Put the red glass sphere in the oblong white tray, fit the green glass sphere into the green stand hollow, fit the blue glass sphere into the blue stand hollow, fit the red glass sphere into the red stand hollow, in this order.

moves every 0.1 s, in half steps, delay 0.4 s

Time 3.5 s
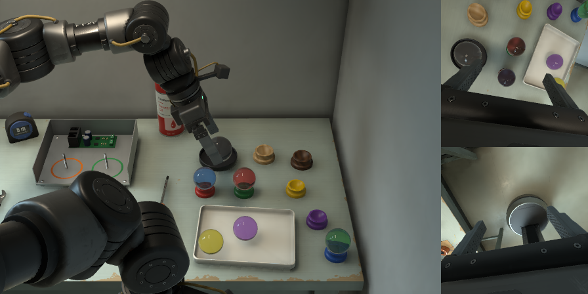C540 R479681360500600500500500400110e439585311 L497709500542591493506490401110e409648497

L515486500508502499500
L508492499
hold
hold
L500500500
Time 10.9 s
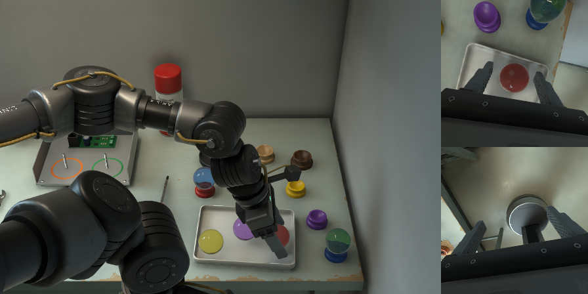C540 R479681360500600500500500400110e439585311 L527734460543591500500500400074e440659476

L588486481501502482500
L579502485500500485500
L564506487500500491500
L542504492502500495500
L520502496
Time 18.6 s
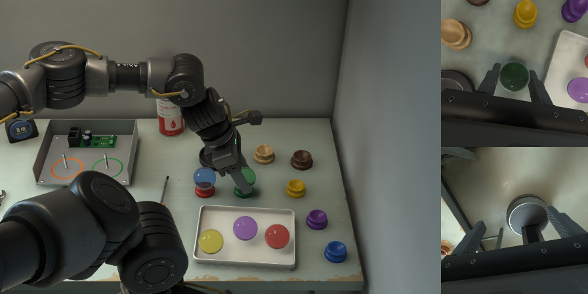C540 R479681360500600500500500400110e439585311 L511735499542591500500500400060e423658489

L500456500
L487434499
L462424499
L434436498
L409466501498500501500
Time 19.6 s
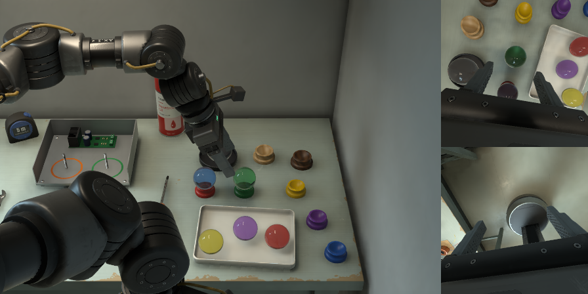C540 R479681360500600500500500400110e439585310 L497719500542591500500500400074e405650499

hold
hold
hold
hold
L502524499
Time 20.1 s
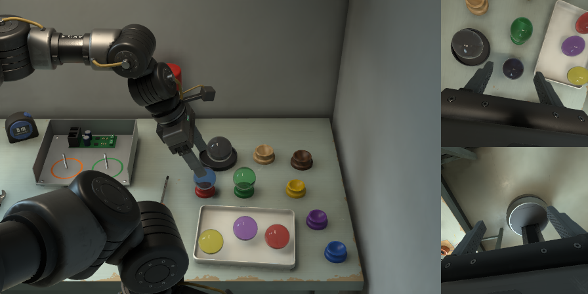C540 R479681360500600500500500400110e439585310 L487719500542591500500500400074e398650501

L506548499
L509560500
L509556500e515512495
L506542499e514506496
L506524499
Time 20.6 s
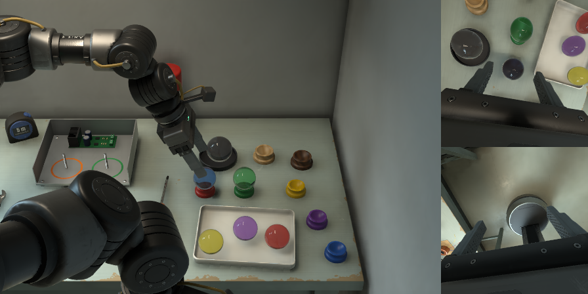C540 R479681360500600500500500400110e439585310 L488723500542591500500500400074e399651501

L502512499
hold
hold
L500498500500500500460
L500498500500500500460
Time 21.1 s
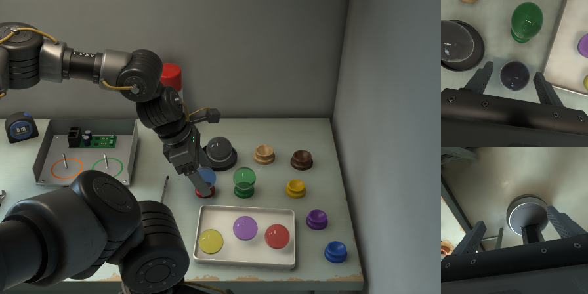C540 R479681360500600500500500400110e439585311 L490734500542591500500500400074e402654500

L499498498500500500460
L499498498500500500460
L500500500500500500460
L500500500500500500490
L500496500500500500490
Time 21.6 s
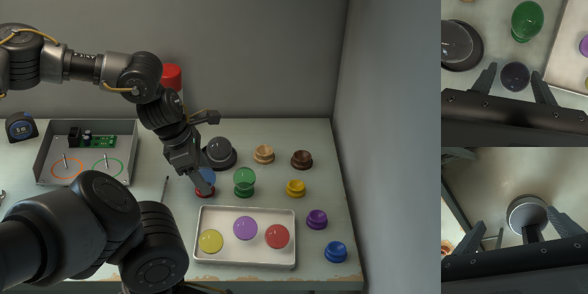C540 R479681360500600500500500400110e439585311 L490734500542591500500500400050e401654500

L500486500500500500490
L500470500
L499448498
L499434498
L501434497
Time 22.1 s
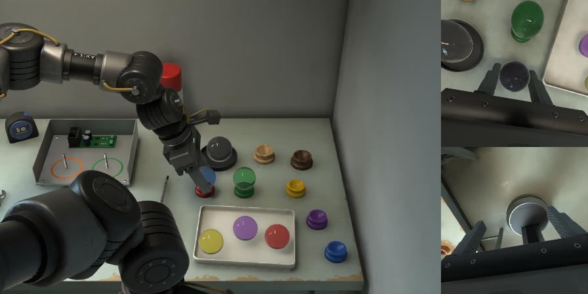C540 R479681360500600500500500400110e439585311 L490733500542591499500500400049e401653500

L502446499
L500470500
L500488500
hold
hold
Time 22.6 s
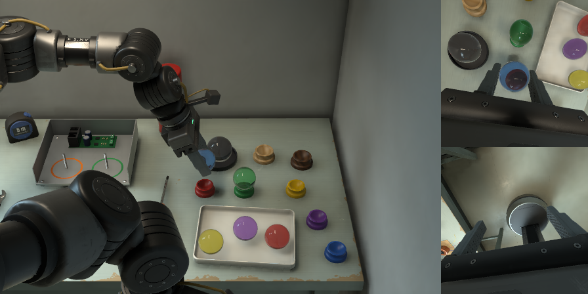C540 R479681360500600500500500400110e439585311 L490719500542591500500500400049e400650500

hold
L523498483
L550498465
L575498447501500497500
L587498440501500493500
L591496438500500491500
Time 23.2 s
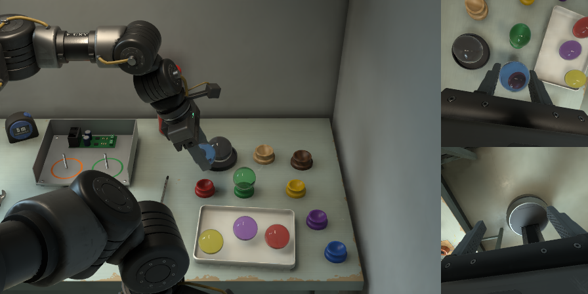C540 R479681360500600500500500400110e439585311 L490718500542591500500500400049e402649500

L593496437500500491500e575504461
L593496437500500491500e581500456
L594496435500500491500
L592496436500500491500
L595494437500500491500
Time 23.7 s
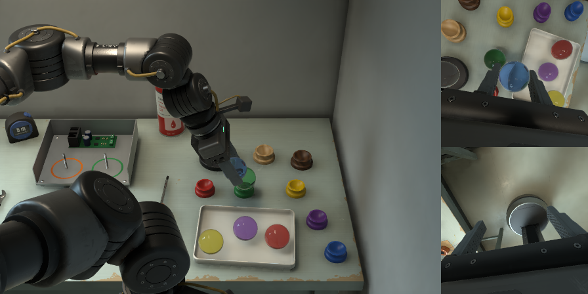C540 R479681360500600500500500400110e439585311 L511718485546589499500499400049e421652491

L593496437502500490500
L591498438502500490500
L589510439500498491500
L585528441501498493500
L564552457502500495500
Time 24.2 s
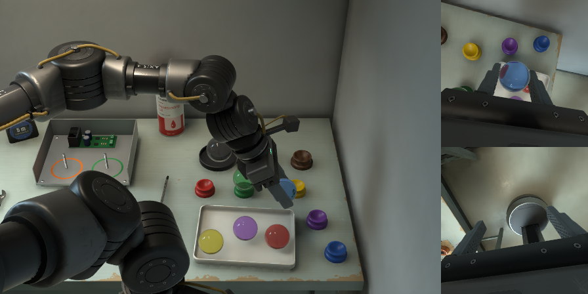C540 R479681360500600500500500400110e439586310 L535717469552586499499499400049e441653476

L539568474
L516562491
L504546498
L499528503
L496518502
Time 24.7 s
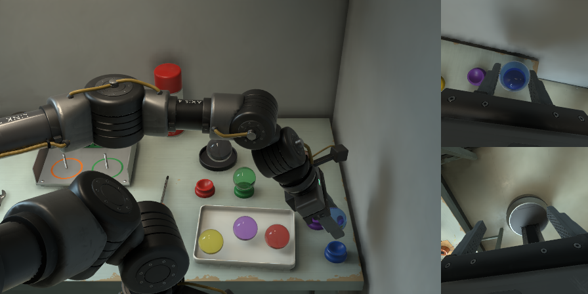C540 R479681360500600500500500400110e439586310 L555725454556583500500500400049e456659455

hold
hold
hold
L500504500500500500525
hold
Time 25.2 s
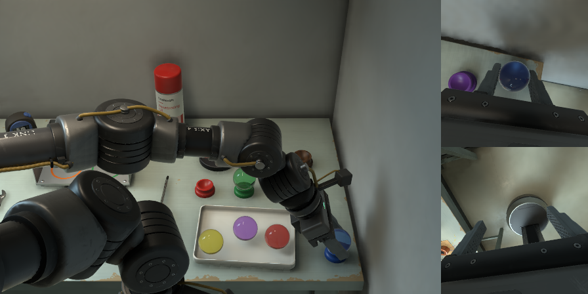C540 R479681360500600500500500400110e439586310 L556734454557582500500500400049e456663452

hold
hold
hold
hold
L498494501
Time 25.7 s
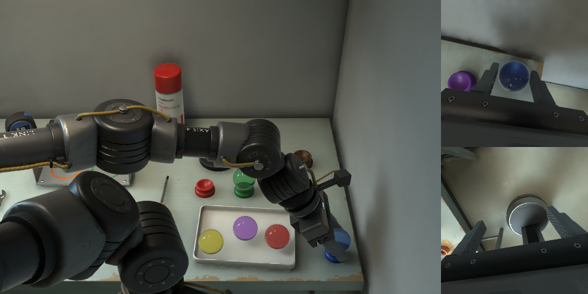C540 R479681360500600500500500400110e439586310 L556734454557582500500500400070e456664452

L498474501
L496448502e495464519
L479426503500500504500
L452422506500500509500
L424442511499500513500
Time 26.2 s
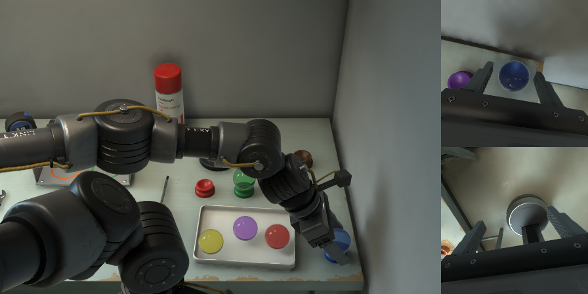C540 R479681360500600500500500400110e439586310 L556732454557582500500500400074e456663453

L404470516498500516500
L394494518499500518500
L396506517499500518500e444492562
L416518513499500513500
L440524507498500510500
